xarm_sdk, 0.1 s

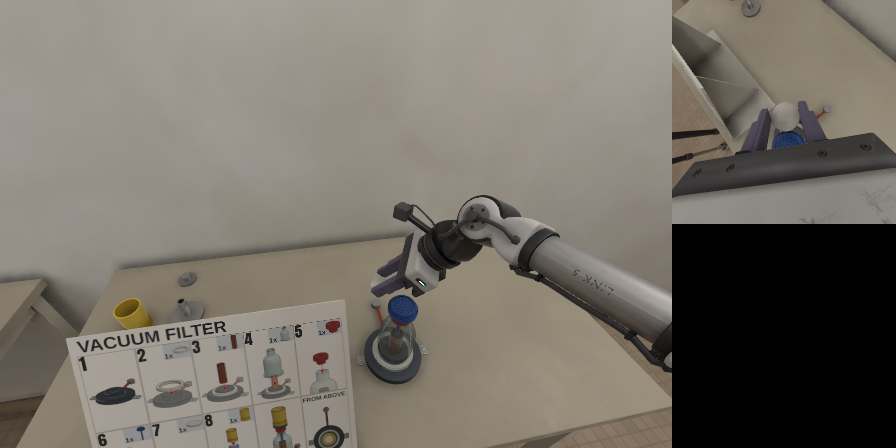R 602 -162 236, 30 53 -80, 87 -49 0, 39. Base. Camera 255 -14 668, 77 -13 -62, -17 -99 0
arm.set_servo_cartesian([602.1, -161.8, 236.0, 179.8, -37.1, 61.1])
arm.set_gripper_position(301)
base.move(0.0, 0.0, 0.0)

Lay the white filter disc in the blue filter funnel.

arm.set_servo_cartesian([575.9, -194.7, 231.0, 179.8, -37.1, 58.1])
arm.set_gripper_position(286)
base.move(-0.1, -0.2, 0.0)
